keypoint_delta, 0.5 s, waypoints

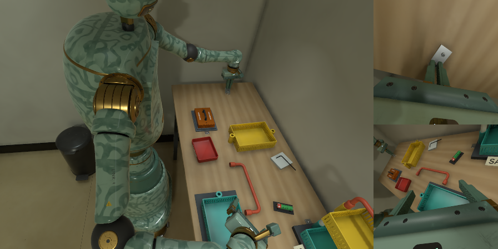R 243 684 255, 41 61 68, 68 29 -67, 110. L 324 832 1135, 1 100 -2, -97 0 -23, 7. Base. Camera 861, 5 73 68, 100 -7 0

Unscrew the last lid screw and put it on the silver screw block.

R500500500 L500504500489500499509500503 B500500500
